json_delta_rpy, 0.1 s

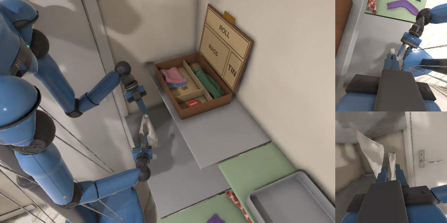R 374 35 183, 26 94 -24, -96 26 0, 26. L 418 70 360, 17 -55 -82, -98 -9 -15, 2. Base. Camera 303 -669 1196, 20 63 -75, 93 -36 -5

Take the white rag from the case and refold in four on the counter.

{"right": {"position": {"x": 0.0, "y": 3.9, "z": 6.6}}, "left": {"grip": 0.01}}
